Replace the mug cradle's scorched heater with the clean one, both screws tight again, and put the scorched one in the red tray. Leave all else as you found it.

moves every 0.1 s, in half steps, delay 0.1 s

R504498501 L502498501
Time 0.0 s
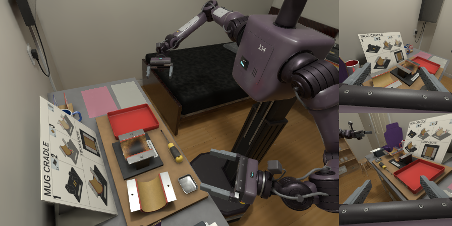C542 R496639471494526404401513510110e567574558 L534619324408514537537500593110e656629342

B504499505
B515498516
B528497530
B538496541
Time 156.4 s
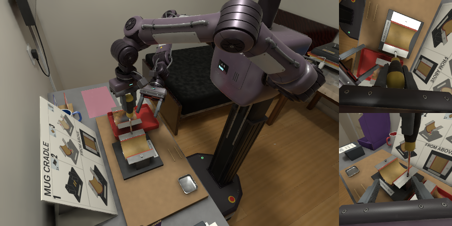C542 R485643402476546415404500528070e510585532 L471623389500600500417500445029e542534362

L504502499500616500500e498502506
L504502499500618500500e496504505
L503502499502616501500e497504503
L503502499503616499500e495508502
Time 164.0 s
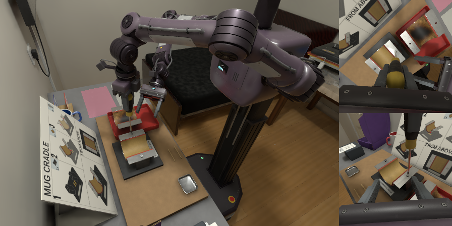C542 R485643402476547415404500528070e510585532 L470622389500600500523500597029e540539359

L504498499500384500500e498502506
L504498499500386500500e498502506
L503498499500386500500e497502508
L503498497500384500500e497504508
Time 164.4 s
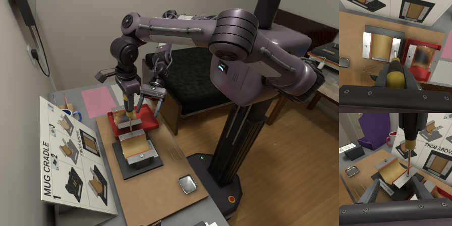C542 R485643402476547415404500528070e510585532 L471622389500600500438500579029e540539359

L505498498500384500500e496504505
L504498499500384500500e496504505
L504498499500384500500e496506505
L504498499500386500500e498504506
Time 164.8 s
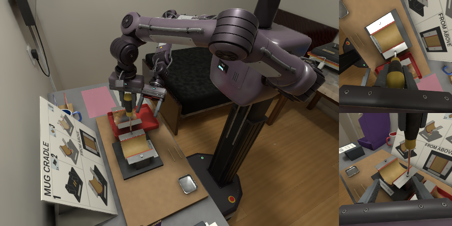C542 R485643402476547415404500528070e510585532 L470622389500600500400500501029e540539359

L504498499500384500500e498504506
L504498499500384500500e498502506
L504500499500384500500e498504506
L505506498500384500500e495512502
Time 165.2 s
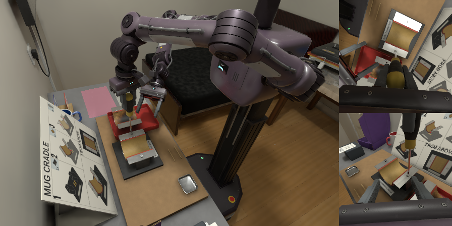C542 R485643402476546415404500528070e510585532 L470622389500600500436500423029e540539359

L504512499502402501500
L503508499502484501500
L503504497500570500500
L504502499500608500500
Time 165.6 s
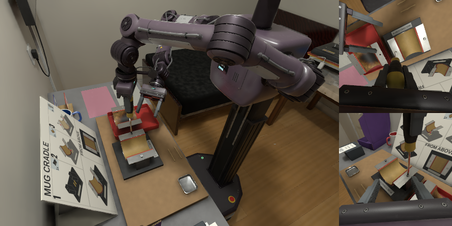C542 R485643402476547415404500528070e510585532 L471623389500600500487500401029e539541358

L504502499499618502500
L504502499499620502500
L503502499500618500500e510474525
L503502499500616500500
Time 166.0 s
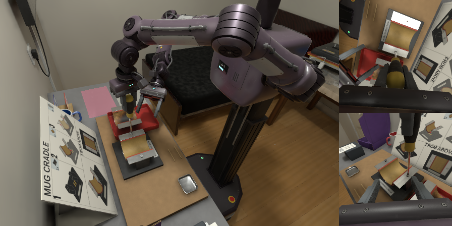C542 R485643402476546415404500528070e510585532 L471623389500600501416500445029e541536360

L504502499499616502500e503490516
L504502499499616502500e499500508
L503502499499616502500e496504505
L503502499500618500500e495506502
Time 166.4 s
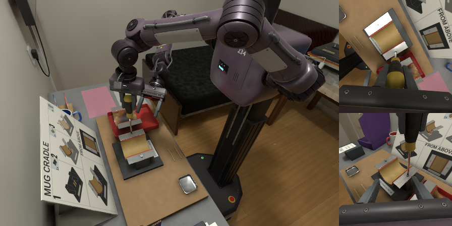C542 R485643402476546415404500528070e510585532 L471623389500600500405500530029e543532363

L503502499500616500500e495508502
L503502499502616501500e498506499
L504502499501616503500e498502499
L504502499501616503500e496504499
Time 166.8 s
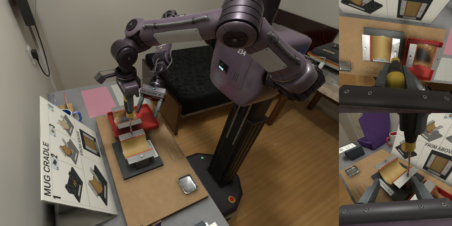C542 R485643402476547415404500528070e510585532 L470623389501600500464500593029e543532364

L503502499502616501500e497504501
L503502499500616500500e497506503
L503502499500618500500e497504501
L503502499502616501500e496506501
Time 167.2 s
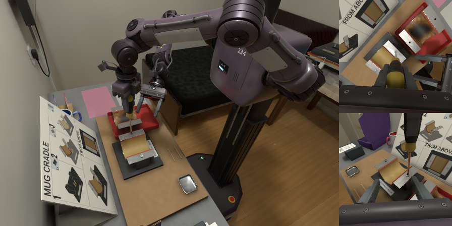C542 R485643402476547415404500528070e510585532 L471623389500600500550500587029e543532364

L504502499502616501500e496506499
L504502499502616501500e497504501
L503500499502608501500e496504501
L504494499500568500500
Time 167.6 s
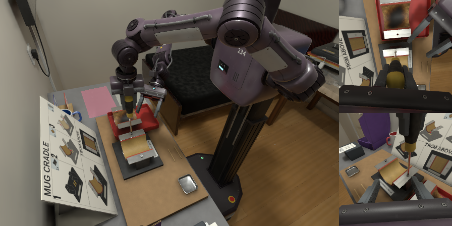C542 R485643402476547415404500528070e510585532 L471623389500600500599500516029e543532364

L504488499500514500500
L503488499500452500500
L503494499500406500500
L503498499500388500500
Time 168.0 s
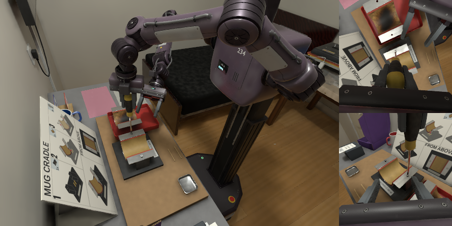C542 R485643402476546415404500528070e510585532 L471622389500600500600500503029e543532363

L503498497500384500500
L504498499500386500500
L504498499500386500500e491520495
L505498498500386500500e494512500
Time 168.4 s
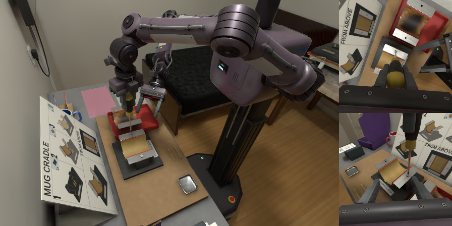C542 R485643402476547415404500528070e510585532 L470622389500600500562500578029e540538360

L504498499499386502500e497506503
L504498499499384502500e498502506
L504498499500384500500e497502508
L503498499500384500500e497502508
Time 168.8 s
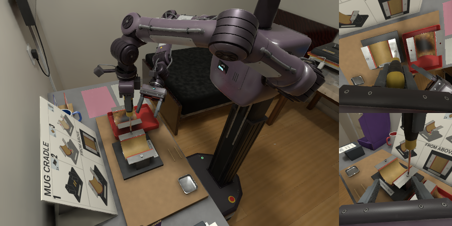C542 R485643402476547415404500528070e510585532 L471622389500600500478500598029e540539359

L503498499500386500500e497504508
L504498499500384500500e498504506
L504498499500384500500e499504504
L505498498500384500500e497504503
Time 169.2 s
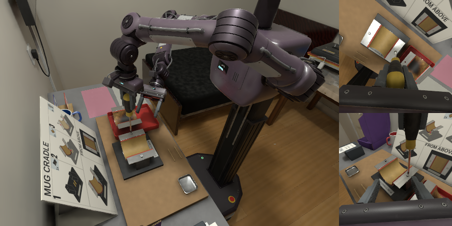C542 R485643402476547415404500528070e510585532 L470622389500600500410500544029e540539359

L505498498500384500500e497506503
L504498499500386500500e498504506
L504500499500384500500e498504506
L504498499500384500500e496506505
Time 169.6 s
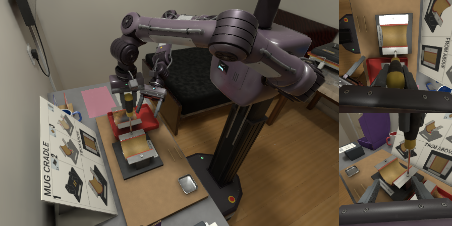C542 R485643402476547415404500528070e510585532 L471622389500600500409500458029e540539359

L504500499502386501500e494506504
L504506499502384501500e495508502
L505512498500392500500e491516501
L503508499500434500500e493514502
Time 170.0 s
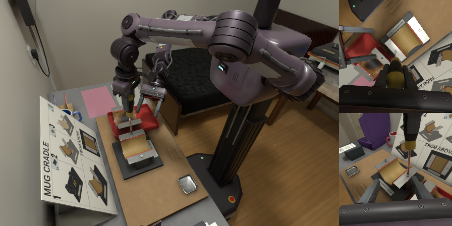C542 R485643402476547415404500528070e510585532 L471623389500600500475500403029e540540358

L503502499500478500500
L504502499
hold
L504502499500510500500
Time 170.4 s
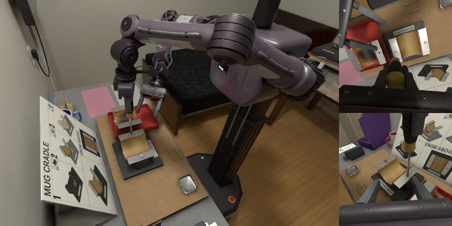C542 R485643402476546415404500528070e510585532 L471623389500600500505500400029e539541358

L503502499500550500500
L504502499500594500500
L504502499500614500500e510476519
L504502499500618500500
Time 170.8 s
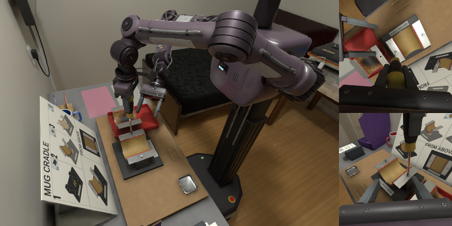C542 R485643402476547415404500528070e510585532 L471623389500600500469500405029e540539359

L504502499499618502500
L504502499499618502500
L503502499500618500500e503492516
L503502499500616500500e498500512
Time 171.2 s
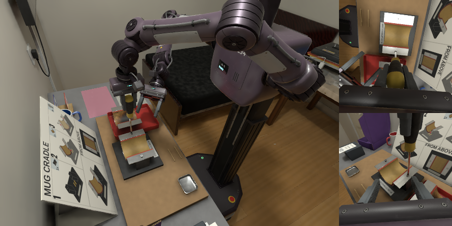C542 R485643402476546415404500528070e510585532 L471623389500600500406500465029e543533362

L503502499500616500500e496504505
L504502499499618502500e497504503
L504502499499616502500e497504501
L503502499500616500500e496508501
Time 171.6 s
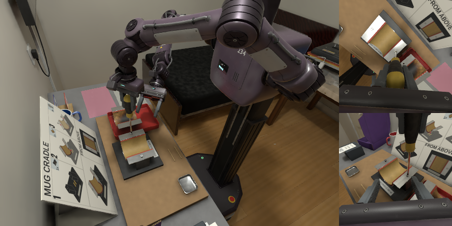C542 R485643402476547415404500528070e510585532 L471623389500600500414500551029e543532363

L503502497502616501500e496506501
L503502499502616501500e497504501
L503502499500616500500e497506503
L503502499500616500500e497506501
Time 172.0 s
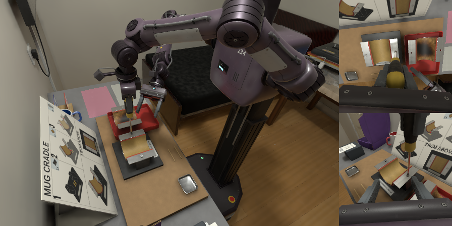C542 R485643402476547415404500528070e510585532 L471623389500600500485500599029e543532363

L504502499502618501500e496506499
L504502499502616501500e498504499
L504502499502616501500e497502501
L503502499502616501500e497504501
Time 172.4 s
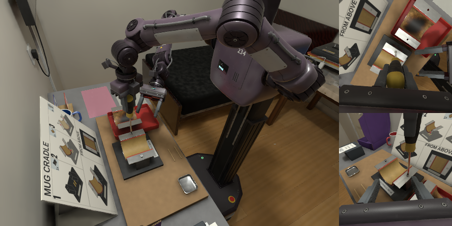C542 R485643402476547415404500528070e510585532 L471623389500600500568500573029e543532364

L503502499500616500500e496508501
L504500499500610500500e495506502
L504494499502568501500
L503488499502514501500
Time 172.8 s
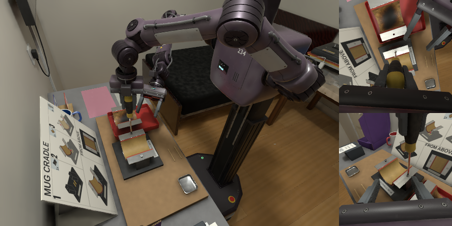C542 R485643402476546415404500528070e510585532 L471624389500600499600500495029e543532364

L503488499502454501500e489518496
L504494499500406500500
L504498499500386500500
L503498499500384500500
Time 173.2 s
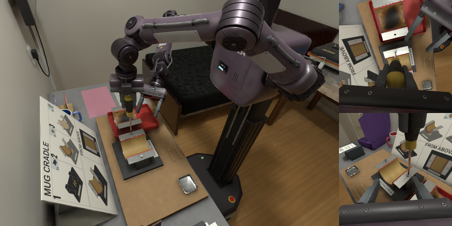C542 R485643402476547415404500528070e510585532 L471622389500600500597500523029e542534361

L503498497500386500500
L505498498500386500500e491514501
L504498499500386500500e497502508
L504498501500384500500e497502508
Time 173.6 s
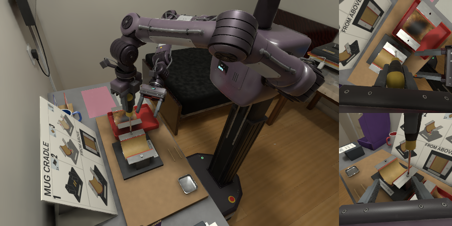C542 R485643402476547415404500528070e510585532 L470622389500600500543500590029e540539359

L504498499500384500500e497502508
L504498499500384500500e498504506
L503498499500384500500e496506505
L503498497500384500500e496504505
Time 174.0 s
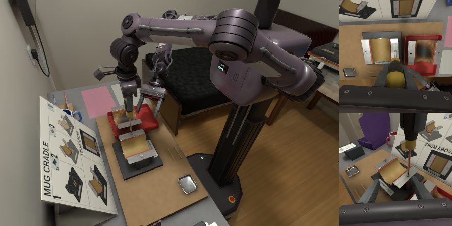C542 R485643402476547415404500528070e510585532 L471622389500600500457500590029e540539359

L505498498500386500500e498502506
L504498499500386500500e498502506
L504498499500384500500e497502508
L504498499500384500500e497502508
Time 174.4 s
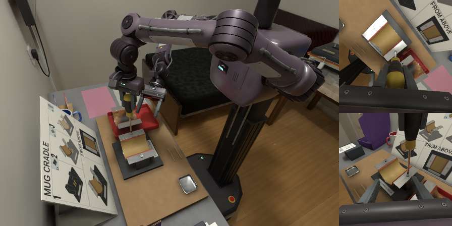C542 R485643402476547415404500528070e510585532 L471622389500600500403500524029e540539359

L504498499500384500500e496506505
L504498499500384500500e494508504
L504500499500384500500e496506505
L505500498500384500500e498502506
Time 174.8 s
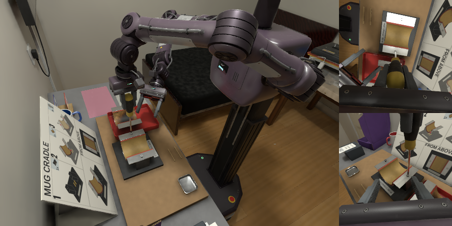C542 R485643402476547415404500528070e510585532 L471622389500600500421500439029e540539359

L505506498500386500500e495510502
L504512499502400501500e494512500
L503508499502484501500
L504502499500572500500
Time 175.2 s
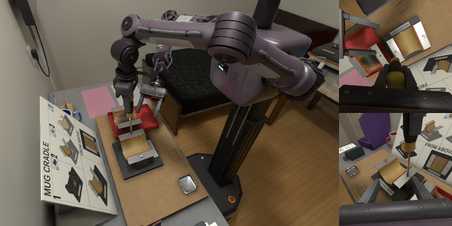C542 R485643402476547415404500528070e510585532 L471624389500600500493500400029e539540358

L504502499500610500500
L504502499499616502500
L504502499499616502500
L503502499500616500500
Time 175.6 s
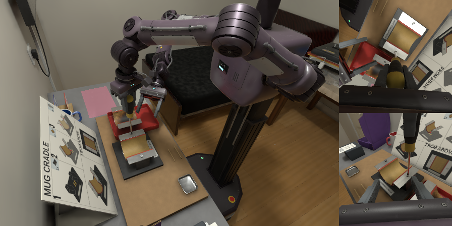C542 R485643402476546415404500528070e510585532 L471624389500600501431500428029e541536360

L503502499500616500500
L504502499499616502500e500496513
L504502499499616502500e494506504
L503502499500616500500e494506504
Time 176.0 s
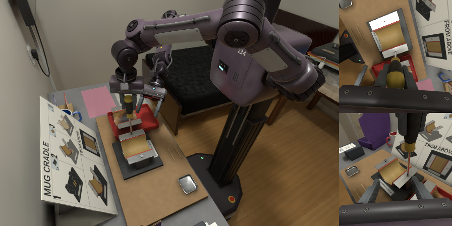C542 R485643402476547415404500528070e510585532 L471624389500600500400500509029e543532363

L503502499500616500500e496506505
L503502499499616502500e497504503
L503502499501616503500e497504501
L503502499502616501500e496506501
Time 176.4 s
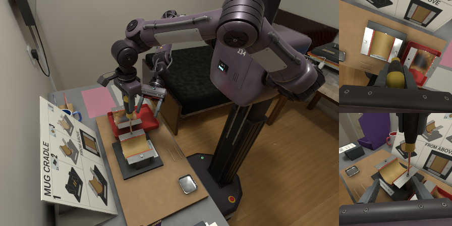C542 R485643402476547415404500528070e510585532 L471624389500600500444500583029e543532364

L503502499500616500500e496506501
L503502499500616500500e496506501
L503502499502614501500e497506501
L504502499502616501500e497506501
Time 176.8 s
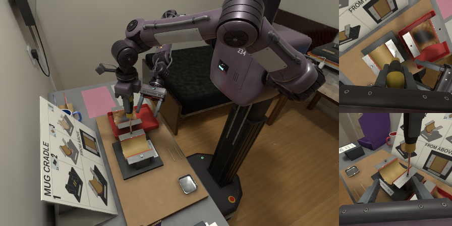C542 R485643402476547415404500528070e510585532 L471624389500600500530500595029e543532364

L504502499502616501500e497504501
L504502499500616500500e495506502
L504502499500616500500e494508500
L503502499500608500500e497504503
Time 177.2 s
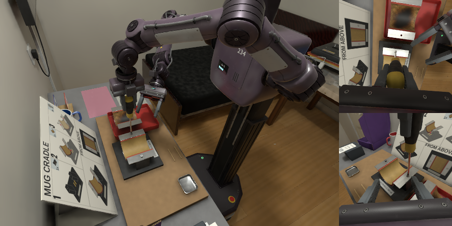C542 R485643402476546415404500528070e510585532 L471624389500600500593500537029e543532364

L503494499502566501500
L504488499502522501500
L504488499
hold
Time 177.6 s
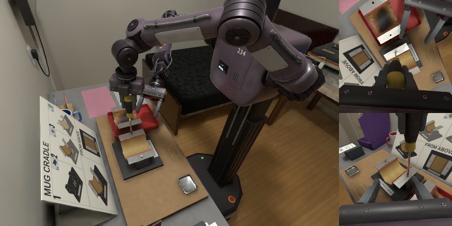C542 R485644402476547415404500528070e510585532 L471623389500600500599500485029e544531363

hold
hold
L503498499498450499500
L501498498498400499500
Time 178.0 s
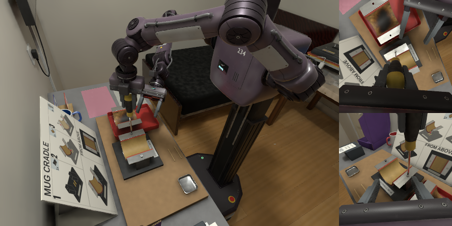C542 R485643402476547415404500528070e510585532 L471622389500600500600500491029e544531363

L503498499500384500500
L503498499500384500500
L504498499500386500500
L504498499500386500500e489522494
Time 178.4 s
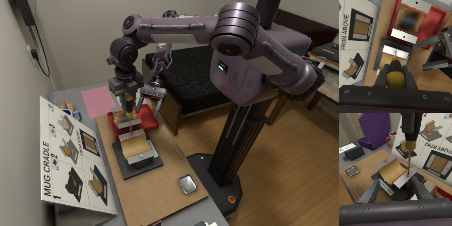C542 R485643402476547415404500528070e510585532 L470622389500600500570500571029e541536361

L505498498500384500500e494512500
L505500498500384500500e496504505
L504498499499386502500e496506505
L503498499499386502500e497506503
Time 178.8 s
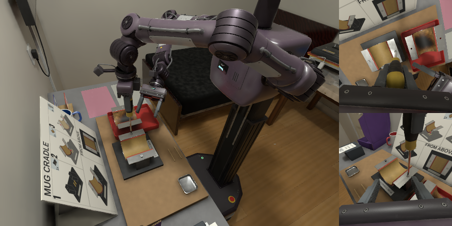C542 R485643402476547415404500528070e510585532 L470622389500600500489500599029e540539359

L503498499500384500500e495506507
L504498499500384500500e497502509
L504500499500384500500e497502508
L504498499500384500500e498502506
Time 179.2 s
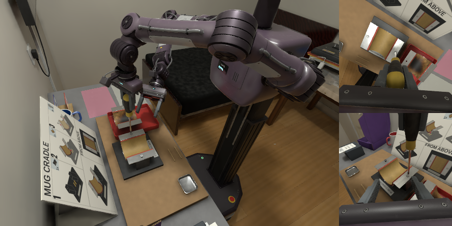C542 R485643402476547415404500528070e510585532 L470622389500600500416500554029e540539359

L504498499500384500500e498504506
L505498498500384500500e498504506
L505498498500386500500e498504506
L504498499500384500500e498504506
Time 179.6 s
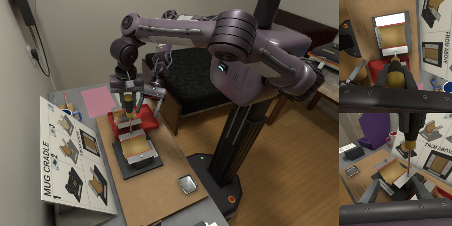C542 R485643402476547415404500528070e510585532 L470622389500600500405500468029e540539359

L504498499500384500500e498504506
L504500499500386500500e498502506
L503506499500384500500e494514500
L503512499500400500500e494514500
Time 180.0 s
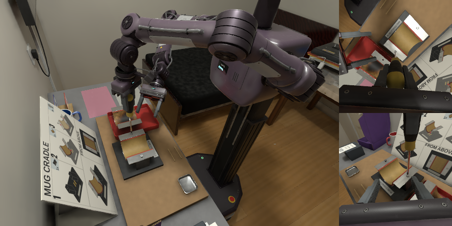C542 R485643402476546415404500528070e510585532 L471622389500600500465500406029e540539359

L505508498500482500500e500498506
L505502498500568500500
L504502499500604500500
L504502499500612500500
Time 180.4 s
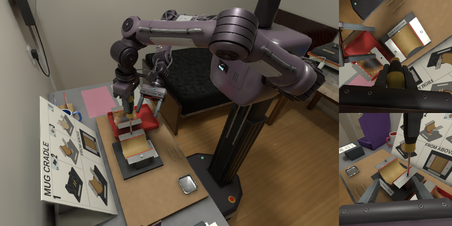C542 R485643402476547415404500528070e510585532 L470624389500600500460500408029e540539359

L504502499499612502500
L504502499499612502500
L503502499498612499500
L503502499498612499500e498502512
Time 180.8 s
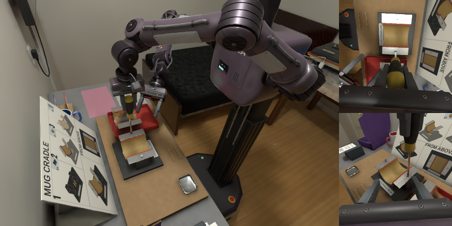C542 R485643402476547415404500528070e510585532 L471624389500600501404500471029e542534362

L503502499499612502500e495508502
L503502497500612500500e497504501
L503502497500612500500e497504503
L503502499499612502500e497504503
